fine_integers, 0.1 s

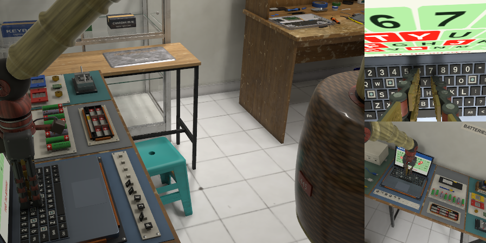R 791 -122 39, 1 0 -100, 15 -99 0, 17. Base. Camera 598 672 628, -16 -87 -47, -98 18 1
79057,-12215,3875,31307,2404,101,1679,0,0,0

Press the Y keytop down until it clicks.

79040,-12205,4042,31309,2405,83,0,24,-4,2
